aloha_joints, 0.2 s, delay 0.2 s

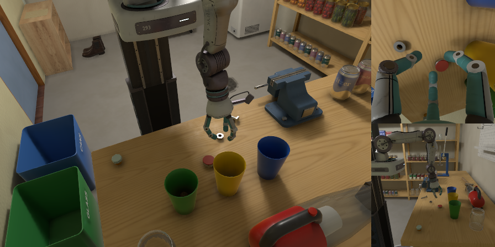R joints -16 74 112 -19 59, 396 100 80, 21 6 -98, 72 -68 11, 38, tips 0 -26 123, 22 13 123, -22 13 123. Torso joints 910. Camera 838 -158 609, -69 22 -69, 37 93 -7
[-0.286, 1.293, 1.959, -0.330, 1.033, 0.32, 0.000, -0.026, 0.123, 0.022, 0.013, 0.123, -0.022, 0.013, 0.123, 0.910]

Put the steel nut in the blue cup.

[-0.388, 1.415, 1.901, -0.243, 1.033, 0.32, 0.000, -0.026, 0.124, 0.022, 0.013, 0.123, -0.023, 0.013, 0.124, 0.910]
